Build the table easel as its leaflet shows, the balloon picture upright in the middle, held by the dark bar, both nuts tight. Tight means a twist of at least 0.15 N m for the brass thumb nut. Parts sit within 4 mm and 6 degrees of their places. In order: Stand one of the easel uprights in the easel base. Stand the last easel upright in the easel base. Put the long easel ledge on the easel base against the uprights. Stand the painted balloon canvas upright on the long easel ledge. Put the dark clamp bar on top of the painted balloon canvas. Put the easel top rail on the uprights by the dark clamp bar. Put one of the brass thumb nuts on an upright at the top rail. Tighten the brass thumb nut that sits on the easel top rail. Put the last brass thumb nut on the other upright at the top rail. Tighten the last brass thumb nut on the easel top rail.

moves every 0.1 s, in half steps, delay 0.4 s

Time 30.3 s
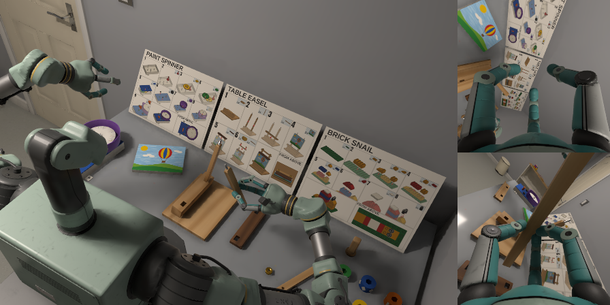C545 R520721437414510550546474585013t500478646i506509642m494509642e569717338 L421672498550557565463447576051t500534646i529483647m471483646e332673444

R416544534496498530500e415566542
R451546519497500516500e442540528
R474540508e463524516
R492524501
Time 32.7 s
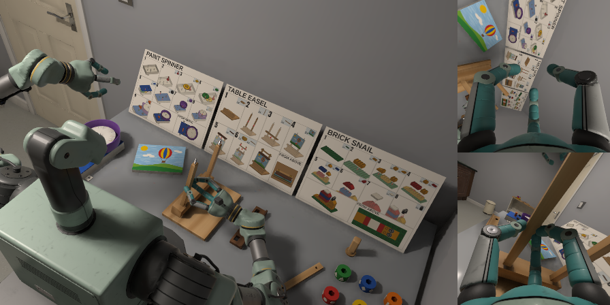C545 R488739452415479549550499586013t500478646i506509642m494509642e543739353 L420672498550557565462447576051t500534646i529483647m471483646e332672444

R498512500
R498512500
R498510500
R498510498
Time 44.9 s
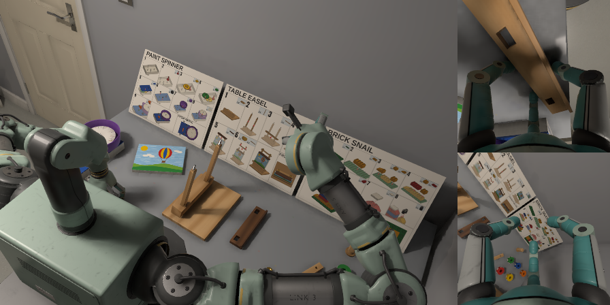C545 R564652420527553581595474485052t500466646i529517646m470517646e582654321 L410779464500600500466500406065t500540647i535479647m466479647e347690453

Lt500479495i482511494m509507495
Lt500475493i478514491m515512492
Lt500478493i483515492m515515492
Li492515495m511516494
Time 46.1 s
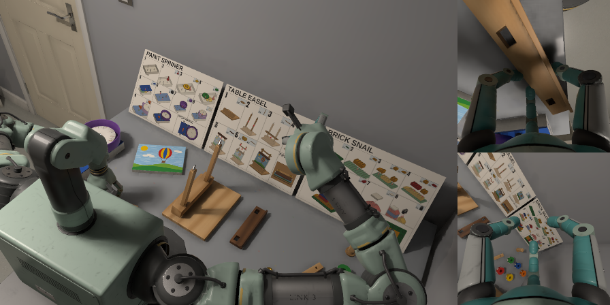C545 R564652420527553580595474485052t500466646i529517646m470517646e582654321 L410773464500600500467500406044t500540647i518482643m482482643e346687453

L552400523500434502500m506513496
L554402523500432502500
L553404521502432502500
L553406521500432504500i493512496m507512496
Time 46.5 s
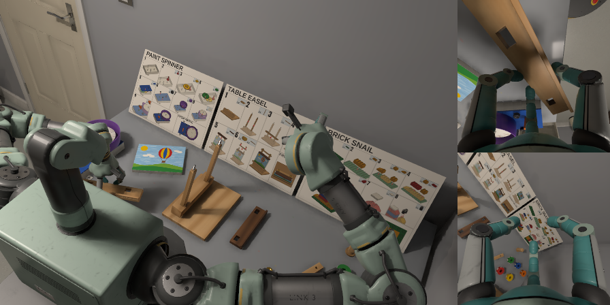C545 R564652420527553581595474485052t500466646i529517646m470517646e582654321 L416757467499600500492500400044t500540647i517482643m483482643e349682456

L551408519502432504500
L553408519502432504500
L553410517502432502500
L553414517502432502500
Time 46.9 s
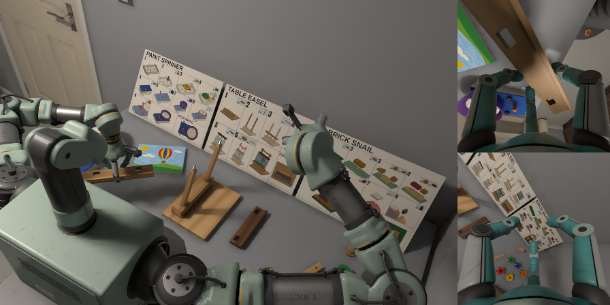C545 R564652420527553580595474485052t500466646i529517646m470517646e582654321 L425742472498600500531500405044t500540647i517482643m483482643e357677461

L553422515502432502500
L553430513504434504500
L553440513504434504500
L553446511506434504500
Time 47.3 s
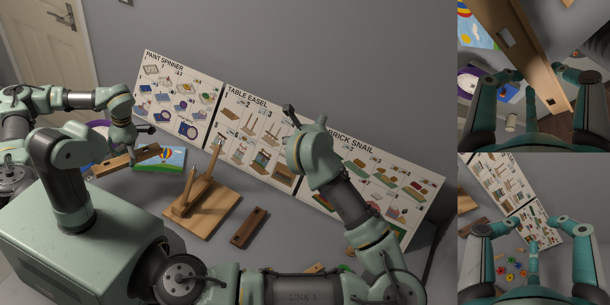C545 R564652420527553580595474485052t500466646i529517646m470517646e582654321 L434727475497600499565502424044t500540647i517482643m483482643e366672466

L553452509506432504500
L553456507506432502500
L553458507506432502500
L550460505506432502500
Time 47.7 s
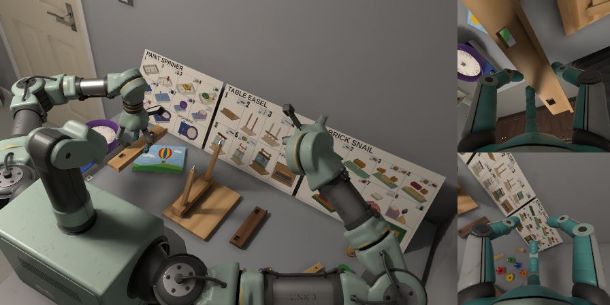C545 R564652420527553580595474485052t500466646i529517646m470517646e582654321 L443716477495600500589505455044t500540647i517482643m483482643e377667469

L550458503506432502500
L550456501508434501500e566468502
L550454499508434501500e562458498
L550454499508434501500e562454496
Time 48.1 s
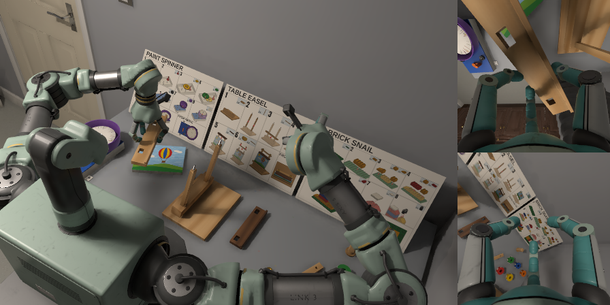C545 R565652420527553580595474485052t500466646i529517646m470517646e582654321 L452710479493600501599507493044t500540647i517482643m483482643e388664471

L550454497508432501500
L548452495510432501500e566458492
L548452493510432501500e561456488
L546452491510434501500e557452484
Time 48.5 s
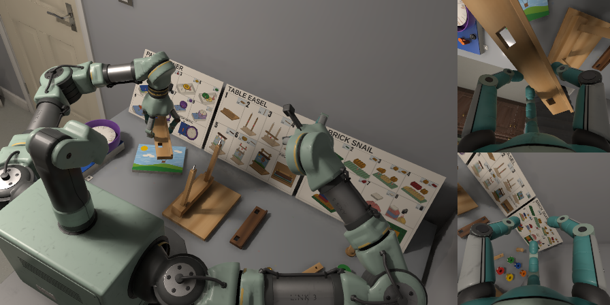C545 R565652420527553580595474485052t500466646i529517646m470517646e582654321 L461703479491600502595508532044t500540647i517482643m483482643e398658471

L545452489510434499500e559458484
L545452487512434499500e561460482
L545456485512432499500e561462480
L545462485512432499500e561466478
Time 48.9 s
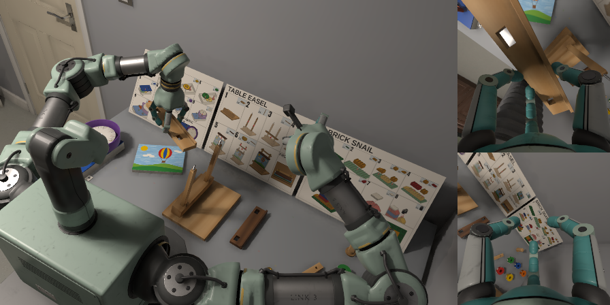C545 R565652420527553581595474485052t500466646i529517646m470517646e582654321 L470695479489599503575507566044t500540647i517482643m483482643e407650469

L543470483512432499500e559472478
L543478481512434499500e557478478
L541488479514434499500e555488480
L541496477514434497500e553492480
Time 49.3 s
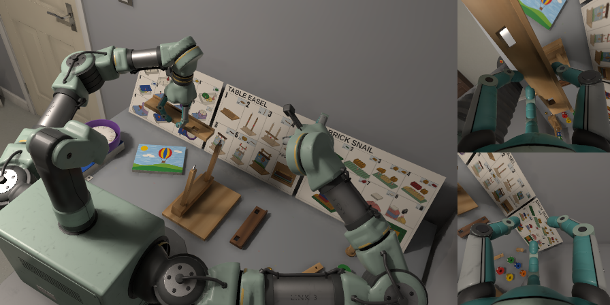C545 R565652420527553581595474485052t500466646i529517646m470517646e582654321 L478688477487599505544501590044t500540647i517482643m483482643e416644466

L540506475514434497500e551498481
L540510473514434497500e553508482
L538512473514434497500e553510482
L538516471514434497500e551514483
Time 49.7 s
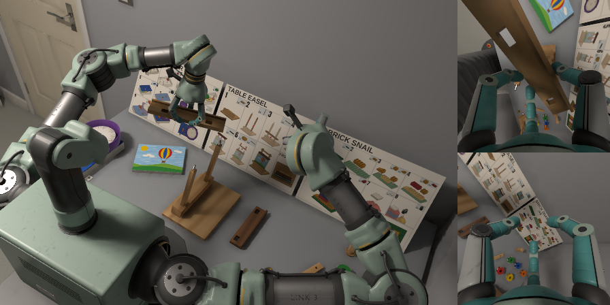C545 R565652420527553581595474485052t500466646i529517646m470517646e582654321 L485686474485599507507494600044t500540647i517482643m483482643e425641463

L536520470514434495500e549514483
L536522466516434495500e547512481
L536524466516432495500e547516481
L536526464516434495500e547518479
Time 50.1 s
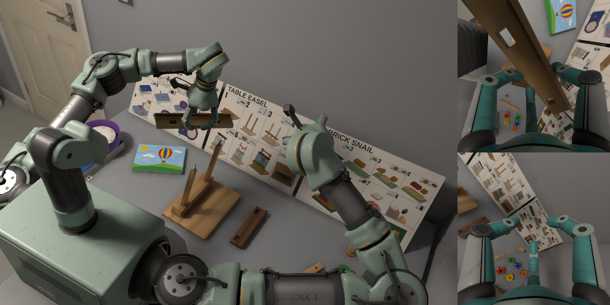C545 R565652420527553581595474485052t500466646i529517646m470517646e582654321 L493688470483598508469487594044t500540647i517482643m483482643e433641460

L530534468516438495500e543522483
L520544475514450495500e531530490
L509550483510464497500
L500548494504480498500
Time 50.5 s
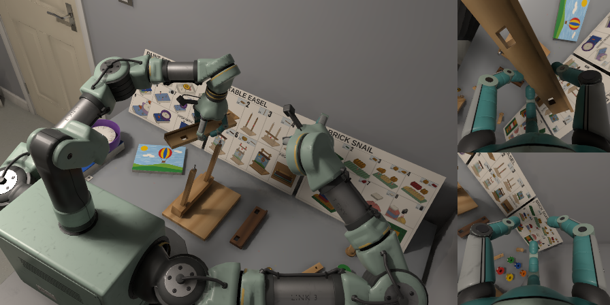C545 R565652420527553581595474485052t500466646i529517646m470517646e582653321 L499693464482598510436480574044t500540647i517482643m483482643e440644457

L494536498
hold
hold
hold
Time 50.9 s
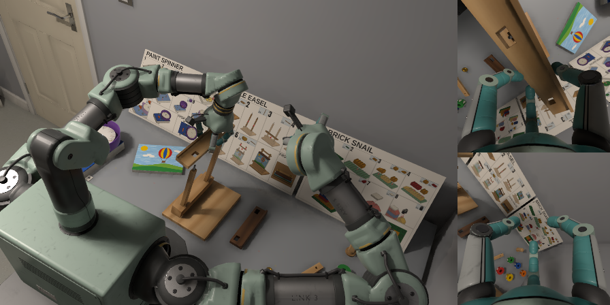C545 R565652420527553581595474485052t500466646i529517646m470517646e582654321 L502701461481597512420477555044t500540647i516482643m483482643e443649456

hold
hold
hold
L494496500
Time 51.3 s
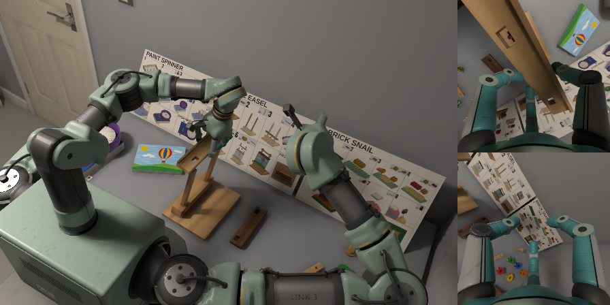C545 R565652420527553581595474485052t500466646i529517646m470517646e582654321 L502703461481597512419478554044t500540647i516482643m483482643e443651457

hold
hold
hold
hold
L496500498502500500500
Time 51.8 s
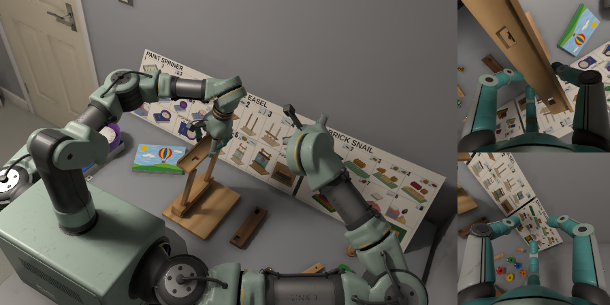C545 R565652420527553581595474485052t500466646i529517646m470517646e582654321 L502703461481597512419478554044t500540647i516482643m483482643e442651457

L496504498502500502500
L496510498
L498512500502500502500
L498512500502500502500
L496512500
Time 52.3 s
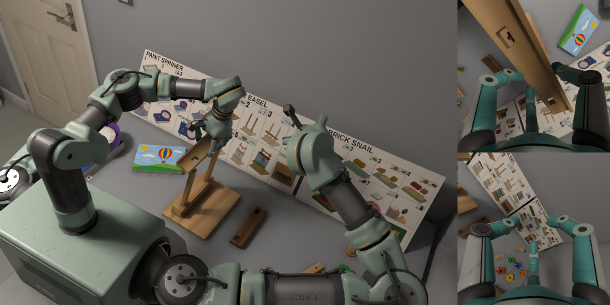C545 R565652420527553581595474485052t500466646i529517646m470517646e582654321 L502704461481597512419477554044t500540647i516482643m483482643e442651457

L494512498
L494512498
L494512500
L494510500
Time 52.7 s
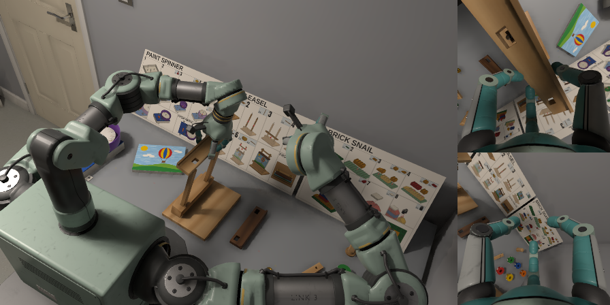C545 R565652420527553581595474485052t500466646i529517646m470517646e582654321 L502706462479597513419476554043t500540647i516482643m483482643e443652457

L494510500
L494510500
L494512500
L494512500
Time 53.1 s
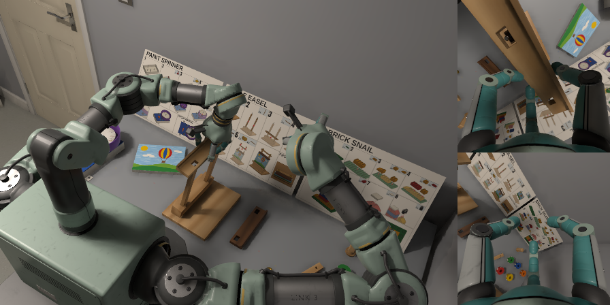C545 R565652420527553581595474485052t500466646i529517646m470517646e582654321 L501709462479597513419475554043t500540647i516482643m483482643e443654458

L494512500
L494512500
L494512500
L492512501
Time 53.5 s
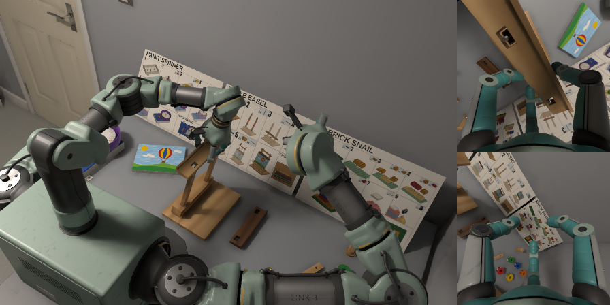C545 R565652420527553581595474485052t500466646i529517646m470517646e582654321 L501711462479597513419475554043t500540647i516482643m483482643e442656458

L492510501
L494510500i494513496
L494512500
L494512500
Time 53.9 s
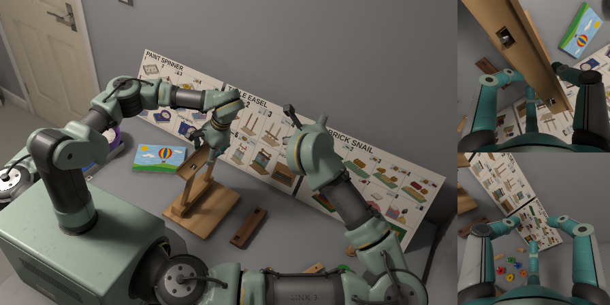C545 R565652420527553581595474485052t500466646i529517646m470517646e582654321 L501714462479597513419475554043t500540647i516482643m483482643e442658459

L494512500
L494510500
hold
hold
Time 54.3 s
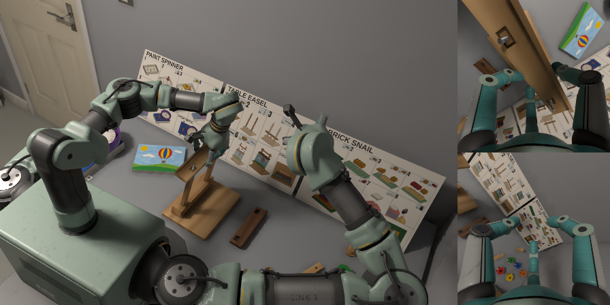C545 R565652420527553581595474485052t500466646i529517646m470517646e582654321 L500716463479597513419475554043t500540647i517482643m483482643e441659459

hold
hold
L494514500
L490532503
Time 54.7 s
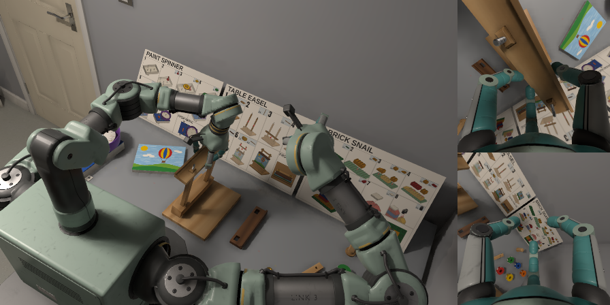C545 R565652420527553581595474485052t500466646i529517646m470517646e582654321 L500718463479597513419475554043t500540647i517482643m483482643e441661459

L486556505
L484568507
L482574507
L483576509
L482576507
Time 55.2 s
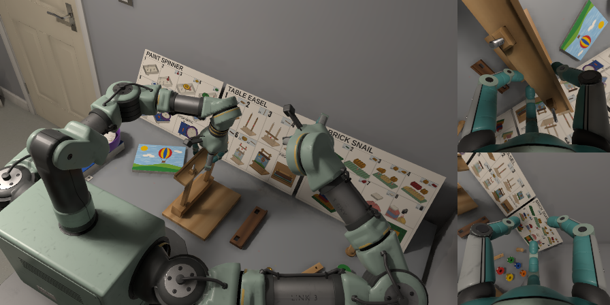C545 R565652420527553581595474485052t500466646i529517646m470517646e582654321 L499722463479597513419475554043t500540647i517482643m483482643e440664460

L482578507
L482576507
L483576509e496548496
L483576509e498546494
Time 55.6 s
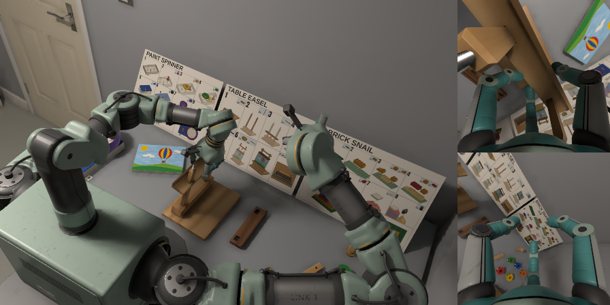C545 R565652420527553581595474485052t500466646i529517646m470517646e582654321 L497735465479597513420475554043t500540647i516482643m483482643e438673461

L483576509e496542494
L482570507e496542494
L484560507e497544492
L486546505e497538492
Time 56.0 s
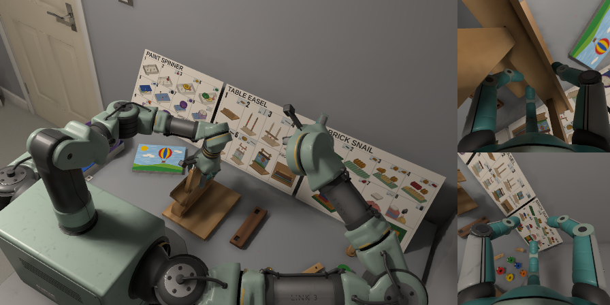C545 R565652420527553581595474485052t500466646i529517646m470517646e582654321 L494749467479597513420475554043t500540647i516482643m483482643e437681461

L490534503e499528492
L490526503
L492520503
L494510500
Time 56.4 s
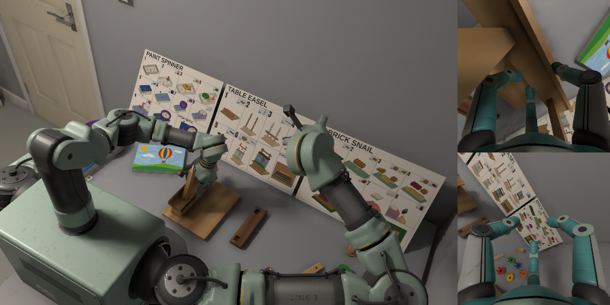C545 R565652420527553581595474485052t500466646i529517646m470517646e582654321 L492760468479597513419475554043t500540647i516482643m483482643e435688460

hold
hold
L496500500i493511496m507511496
Lt500486497i500507499m500507499
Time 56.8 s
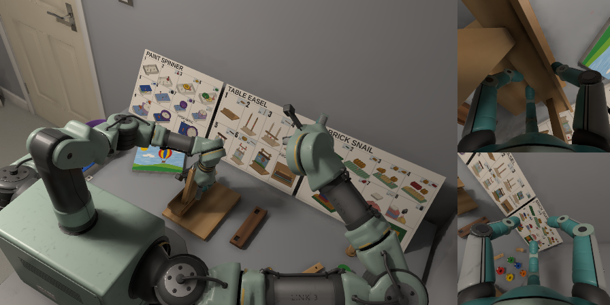C545 R565652420527553581595474485052t500466646i529517646m470517646e582653321 L492764468479597513419476554043t500540647i516482643m483482643e435691459

Lt500499499i514499502m486499502
Lt500508500i524493504m476493504
Lt500509500i526492503m474492503
Lt500509500i522493501m478493501
Lt500504500i509498500m491498500
Lt500501500i502501500m498501500
Lt500499500m502502500
